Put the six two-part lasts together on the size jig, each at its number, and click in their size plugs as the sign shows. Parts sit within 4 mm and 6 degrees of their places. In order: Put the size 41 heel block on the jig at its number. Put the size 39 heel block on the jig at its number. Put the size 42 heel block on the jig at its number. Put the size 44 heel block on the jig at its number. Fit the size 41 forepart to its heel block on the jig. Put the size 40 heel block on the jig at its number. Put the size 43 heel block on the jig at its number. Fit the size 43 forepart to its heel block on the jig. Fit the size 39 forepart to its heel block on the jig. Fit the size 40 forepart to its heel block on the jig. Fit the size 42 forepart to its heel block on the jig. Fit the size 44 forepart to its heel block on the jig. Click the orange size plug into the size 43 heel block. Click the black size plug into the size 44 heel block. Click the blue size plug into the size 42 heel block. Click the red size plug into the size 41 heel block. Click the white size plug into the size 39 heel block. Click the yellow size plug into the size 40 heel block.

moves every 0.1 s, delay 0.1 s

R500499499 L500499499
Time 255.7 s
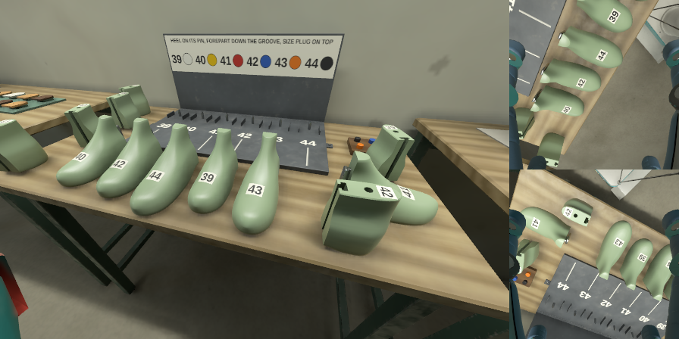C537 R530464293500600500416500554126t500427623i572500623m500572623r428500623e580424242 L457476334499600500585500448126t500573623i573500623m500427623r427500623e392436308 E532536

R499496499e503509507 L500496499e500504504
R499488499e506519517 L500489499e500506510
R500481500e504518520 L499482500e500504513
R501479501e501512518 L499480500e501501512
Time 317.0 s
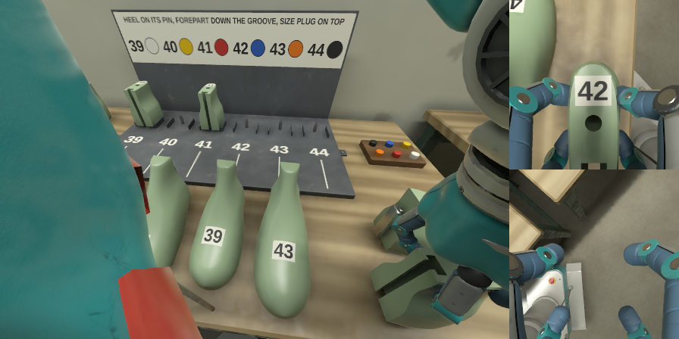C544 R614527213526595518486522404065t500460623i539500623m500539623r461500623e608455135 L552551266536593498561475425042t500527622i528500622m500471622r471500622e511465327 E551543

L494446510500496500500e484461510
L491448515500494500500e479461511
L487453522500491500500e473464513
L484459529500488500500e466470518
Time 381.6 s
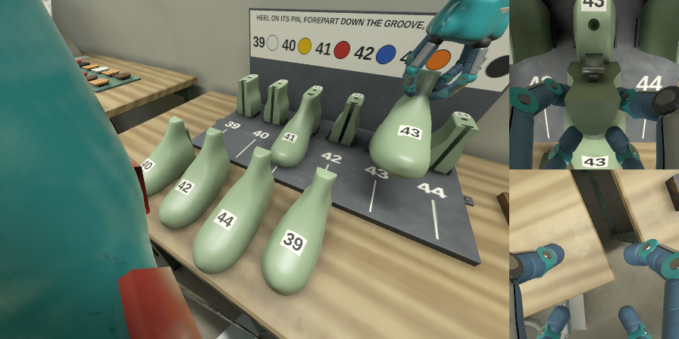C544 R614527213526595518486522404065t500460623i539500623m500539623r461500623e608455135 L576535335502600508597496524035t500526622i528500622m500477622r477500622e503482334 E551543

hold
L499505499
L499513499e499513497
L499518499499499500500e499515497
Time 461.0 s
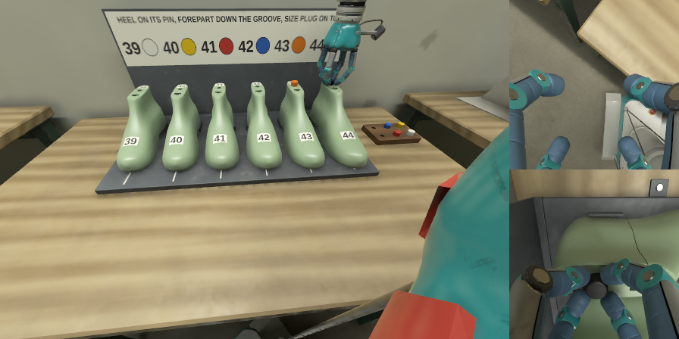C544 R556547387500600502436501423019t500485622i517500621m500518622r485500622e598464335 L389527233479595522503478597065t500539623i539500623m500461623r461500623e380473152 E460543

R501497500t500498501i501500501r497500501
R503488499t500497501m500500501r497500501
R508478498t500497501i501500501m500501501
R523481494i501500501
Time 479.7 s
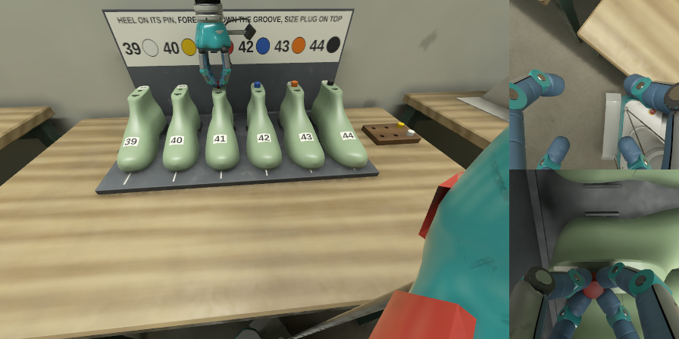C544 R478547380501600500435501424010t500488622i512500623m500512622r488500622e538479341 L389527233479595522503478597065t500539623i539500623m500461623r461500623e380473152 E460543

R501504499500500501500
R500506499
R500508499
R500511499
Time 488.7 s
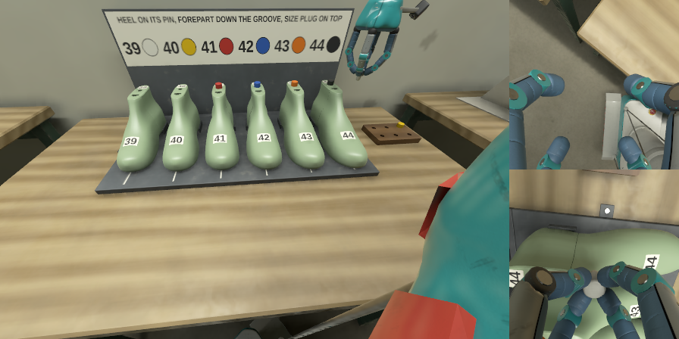C544 R558535372501600500445501416012t500488623i513500623m500513623r488500623e608456327 L389527233479595522503478597065t500539623i539500623m500461623r461500623e380473152 E460543

R449489504500497501500
R449489505500497501500
R450489504500497500500
R450489504
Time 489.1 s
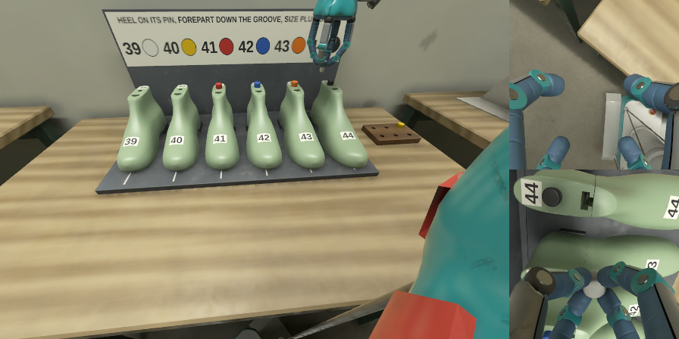C544 R535531374501600500449500414012t500488623i513500623m500513623r488500623e594459337 L389527233479595522503478597065t500539623i539500623m500461623r461500623e380473152 E460543

R449489504500498500500
R449489505500497500500
R449491505501497501500
R450494504501497501500
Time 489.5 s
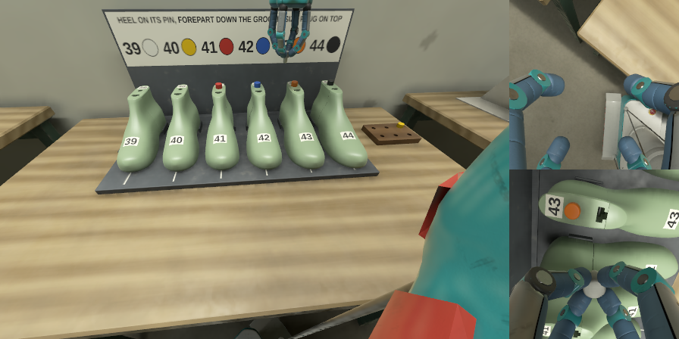C544 R515527376501600500452500412012t500488623i513500623m500513623r488500623e575462343 L389527233479595522503478597065t500539623i539500623m500461623r461500623e380473152 E460543

R454505503500497500500
R459517503
R475524502
R491523501
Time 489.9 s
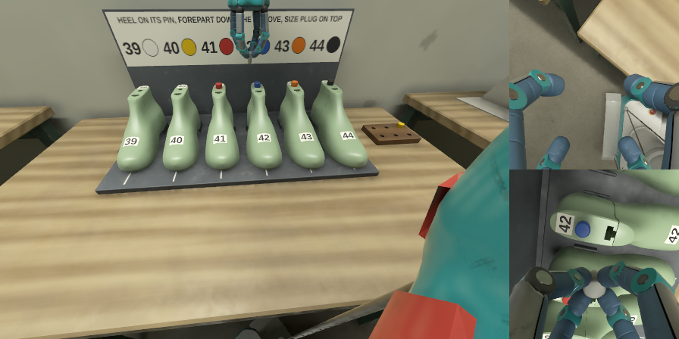C544 R496532378501600500455500411012t500488623i513500623m500513623r488500623e558468345 L389527233479595522503478597065t500539623i539500623m500461623r461500623e380473152 E460543

R500514499
R501503499
hold
hold
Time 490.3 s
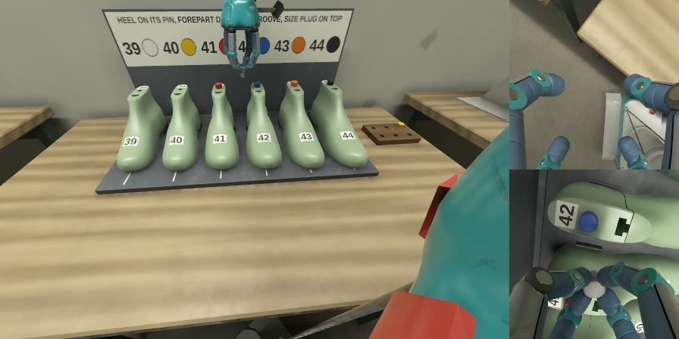C544 R495537378501600500454500411012t500488623i513500623m500513623r488500623e557470345 L389527233479595522503478597065t500539623i539500623m500461623r461500623e380473152 E460543

hold
hold
hold
R501498499
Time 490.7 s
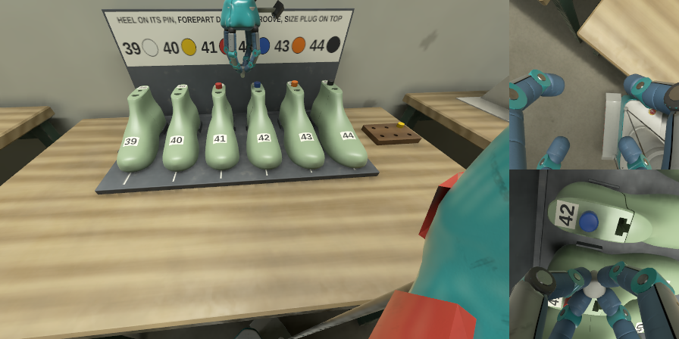C544 R495537378501600500454500411012t500488623i513500623m500513623r488500623e558470345 L389527233479595522503478597065t500539623i539500623m500461623r461500623e380473152 E460543

hold
hold
hold
B497500504
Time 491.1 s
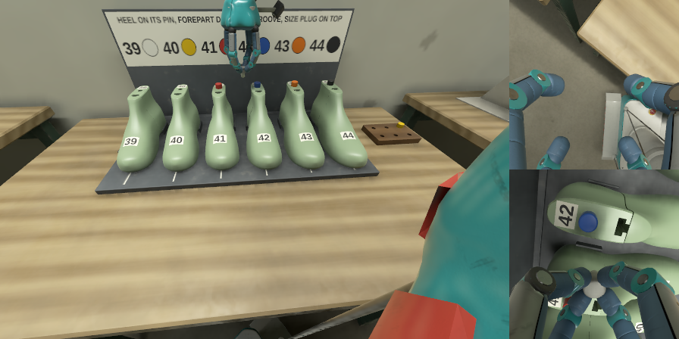C544 R495537378501600500454500411012t500488623i513500623m500513623r488500623e558470345 L389527233479595522503478597065t500539623i539500623m500461623r461500623e380473152 E460543

R501499500 B488500516
B476499533
R502496496500499500500 L503497495 B464500547
R501496496 B456501558
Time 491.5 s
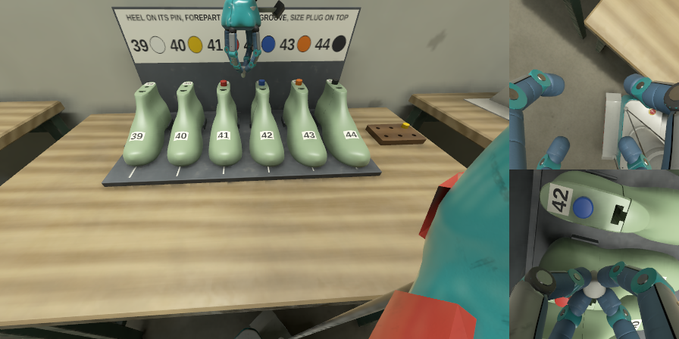C544 R495537378501600500455500411012t500488623i513500623m500513623r488500623e558470343 L390527233479595522503478598065t500539623i539500623m500461623r461500623e383473148 E460543

R500498498 L501498498 B452501570
B452502576
B455502578
R500499500 B461504575
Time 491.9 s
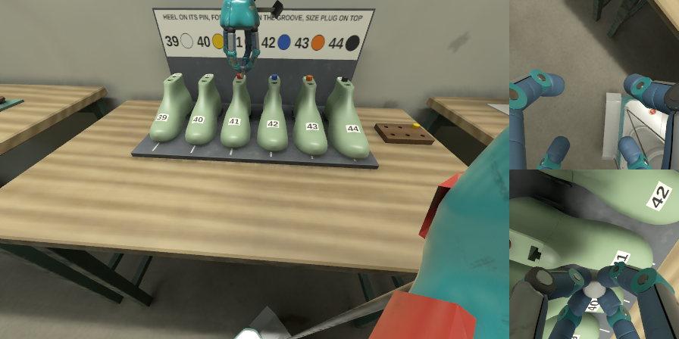C544 R494537378501600500455500411012t500488623i513500623m500513623r488500623e556470344 L389527233479595522503478597065t500539623i539500623m500461623r461500623e383473148 E460543

L500499500 B470505565
L499500501 B483506551
R498501502500500500500 B497507540
R499500502 B513507534
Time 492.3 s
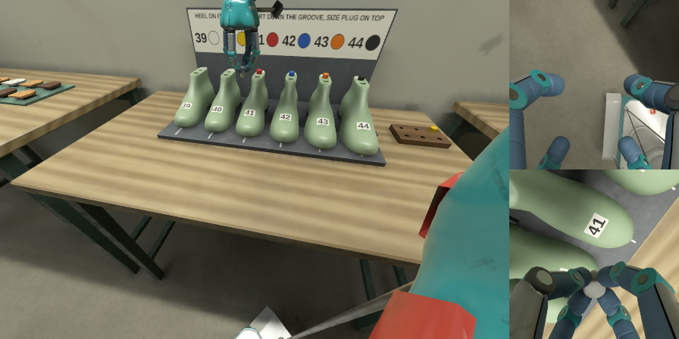C544 R494537378500600500455500411012t500488623i513500623m500513623r488500623e557470346 L389527233479595523503477597065t500539623i539500623m500461623r461500623e380473152 E460543

R500500501 L499500502 B529507531
B542506530
L498500503 B549505533
B550505537
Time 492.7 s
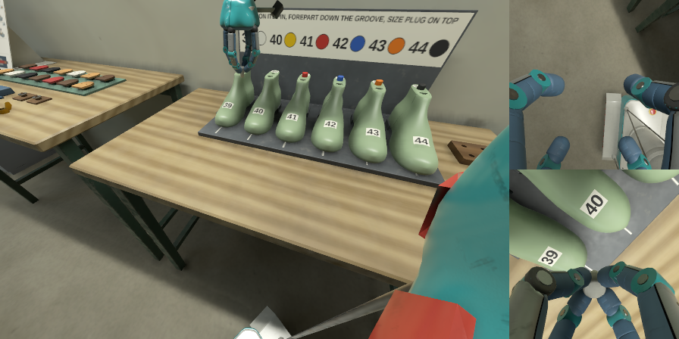C544 R495537378501600500455500411012t500488623i513500623m500513623r488500623e553470349 L389527233479595523503478597065t500539623i539500623m500461623r461500623e380473151 E460543

R501498499 B546506531
B536507518
R504497499 L502498499 B524509504
B510510485
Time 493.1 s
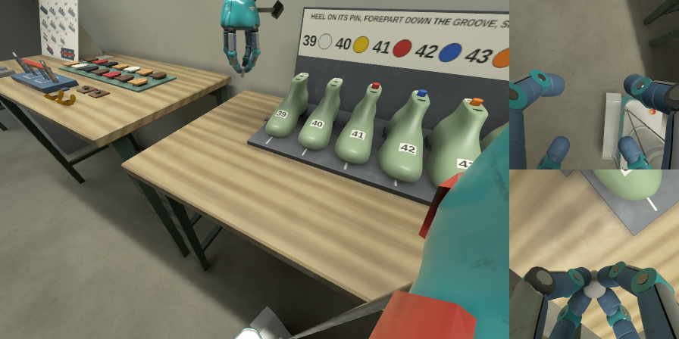C544 R495537378501600499455500411012t500488623i513500623m500513623r488500623e558470344 L390527233479595522503478598065t500539623i539500623m500461623r461500623e381473151 E460543

B506510468
B510509462
R498500500 B516508447
R499502502 L498501504 B521507426
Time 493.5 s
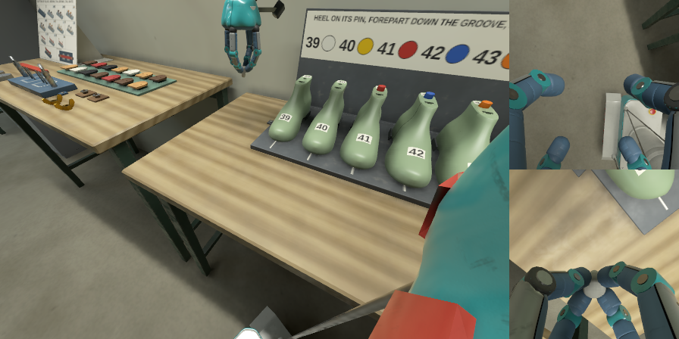C544 R495537378500600500455500411012t500488623i513500623m500513623r488500623e558470346 L389527233479595523503477597065t500539623i539500623m500461623r461500623e378473155 E460543

R503500501500501500500 B525505410
L502498500 B527502406
L500499501 B526498413
B524496425
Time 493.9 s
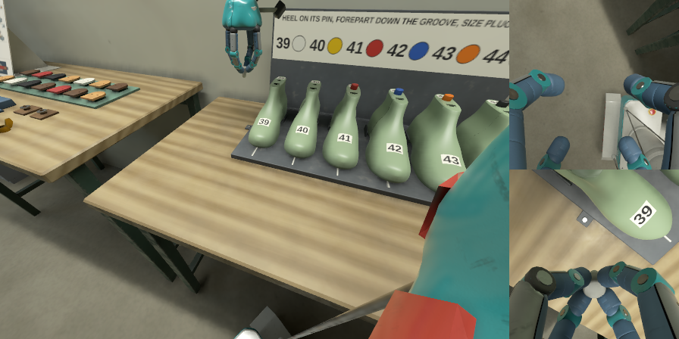C544 R496537378501600500454500411012t500488623i513500623m500513623r488500623e558470345 L390527234479595522503478597065t500539623i539500623m500461623r461500623e380473153 E460543

B520494446
R500498499 L501498498 B515491471
L501498497 B508490493
R498498498500499500500t500512494i483499490m501481489r518499489 L501498496
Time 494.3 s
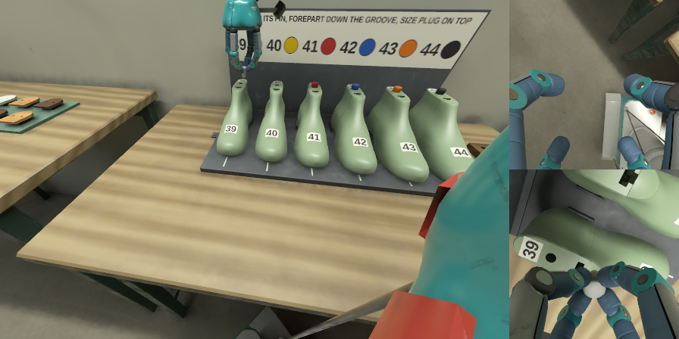C544 R496537378501600500454500411012t500488623i513500623m500513623r488500623e558470345 L390527234479595522503478598065t500539623i539500623m500461623r461500623e381473152 E460543

hold
hold
Ri483499490m501481489r518499489
Ri483499490m501481489r518499489
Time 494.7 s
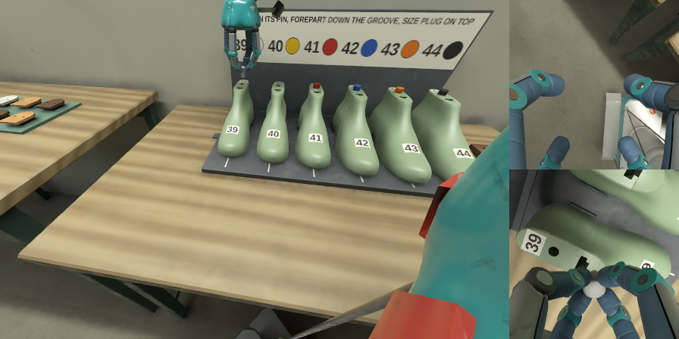C544 R495537378501600500455500411012t500488623i513500623m500513623r488500623e558470345 L390527233479595522503478597065t500539623i539500623m500461623r461500623e380473152 E460543

Ri483499490m501481489r518499489
R501498499i483499490m501481489r518499489
Ri483499490m501481489r518499489
Ri483499490m501481489r518499489
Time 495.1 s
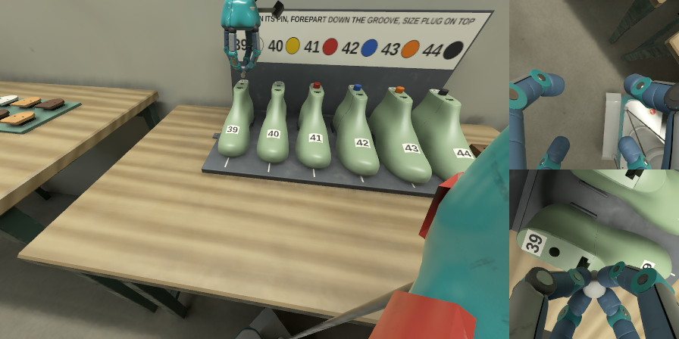C544 R495537378501600500455500411012t500488623i513500623m500513623r488500623e558470345 L390527233479595522503478597065t500539623i539500623m500461623r461500623e380473152 E460543

R500498500i483499490m501481489r518499489 B500500500
R500497506i483499490m501481489r518499489
R499496514501502500500i483499490m501481489r518499489
R496500521i483499490m501481489r518499489
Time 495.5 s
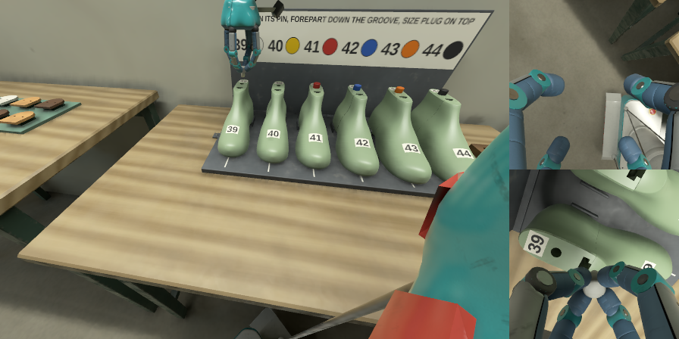C544 R495536381501600500454500411012t500488623i513500623m500513623r488500623e556470345 L390527233479595522503478597065t500539623i539500623m500461623r461500623e380473152 E460543

R496505525501502500500i483499490m501481489r518499489
R498511517i483499490m502481489r518499489
R500514507i483499490m502481489r518499489
R501510501i483499490m502481489r518499489
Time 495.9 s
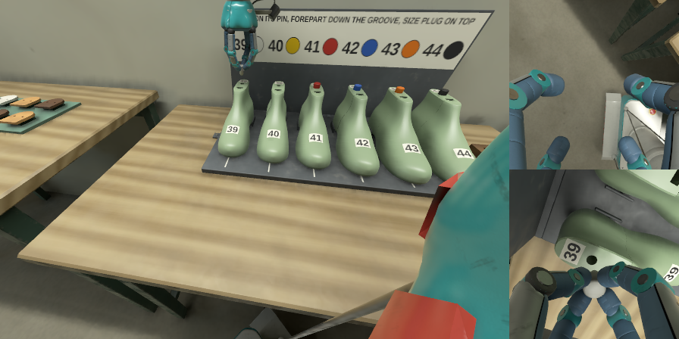C544 R494540388501600501453501412012t500488623i513500623m500513623r488500623e549474344 L390527233479595522503478597065t500539623i539500623m500461623r461500623e380473152 E460543

Ri483499490m502481489r518499489
Ri483499490m502481489r518499489
Ri483499490m502481489r518499489
R500498499500501501500i483499490m502481489r518499489
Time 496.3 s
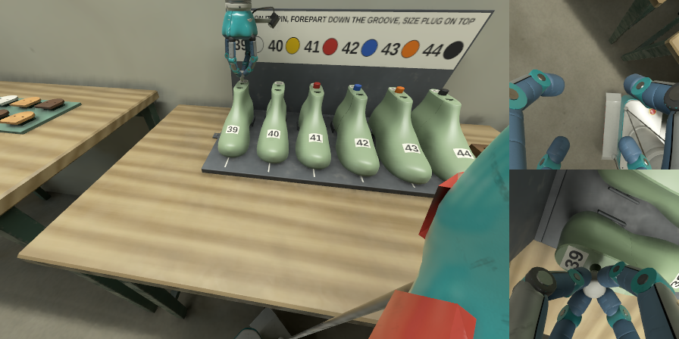C544 R494542389501600501453501412012t500488623i513500623m500513623r488500623e549475344 L390527233479595522503478597065t500539623i539500623m500461623r461500623e380473152 E460543

R500500499i482499490m502481489r518499489
R500503499i482499490m502481489r518499489
R500504499i483499490m502481489r518499489
R500504499i483499490m502481489r518499489
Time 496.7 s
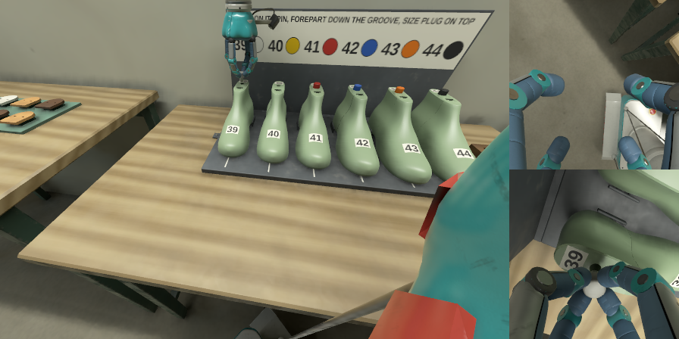C544 R493543388500600501452501412012t500488623i513500623m500513623r488500623e549475344 L390527233479595522503478597065t500539623i539500623m500461623r461500623e380473152 E460543

R501504499i483499490m502481489r518499489
R501504500i482499490m502481489r518499490
Ri482499490m502481489r518499490
Ri482499490m502481489r518499489
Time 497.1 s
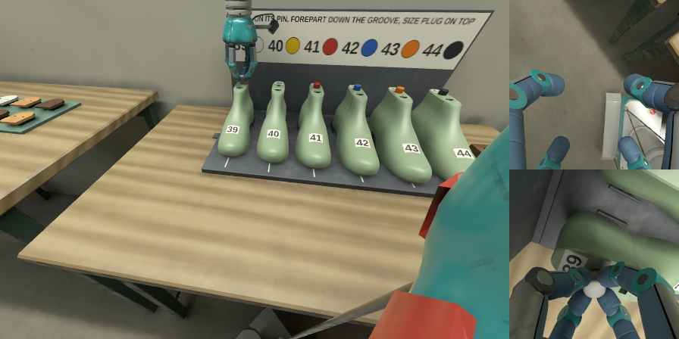C544 R493546389500600501452501412012t500488623i513500623m500513623r488500623e549476344 L390527233479595522503478597065t500539623i539500623m500461623r461500623e380473152 E460543

Ri483499490m502481489r518499489
Ri483499490m502481489r518499489
R500499499t500514492i479499487m502478487r521499487
R500500499t500522485i469499476m501467475r531499475
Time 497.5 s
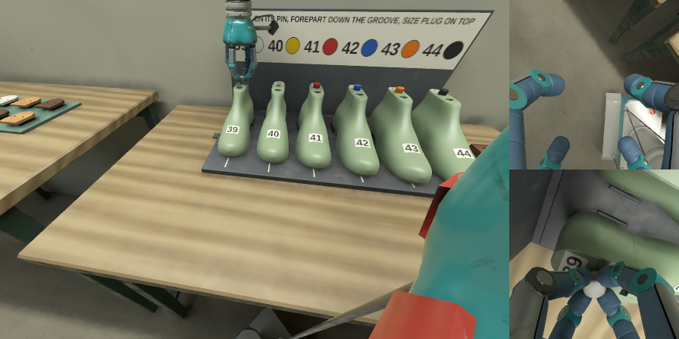C544 R493546389500600501452501412012t500488623i513500623m500513623r488500623e549476344 L390527233479595522503478597065t500539623i539500623m500461623r461500623e380473152 E460543

R500502499t500527479i463499467m501462465r537499466
R500503500i463499467m501462465r537499466
R501504500500499500500i464499467m501462465r537499466
R501504499i464499467m501462465r537499466
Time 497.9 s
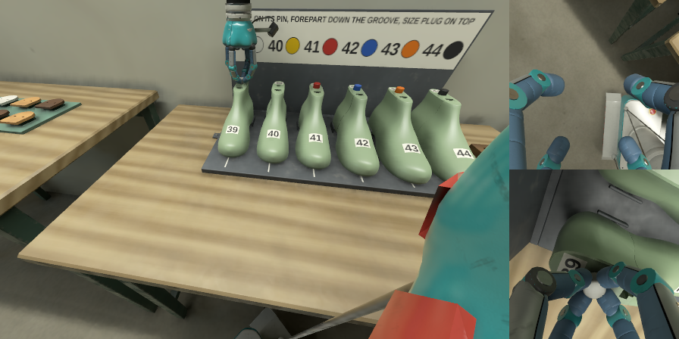C544 R493547389500600501452501412010t500488622i512500622m500512623r488500622e548477344 L390527233479595522503478597065t500539623i539500623m500461623r461500623e380473152 E460543

R500505499i464499467m501462465r537499466
R500507500
R500509500
R500511499499500499500m501462466r536499467
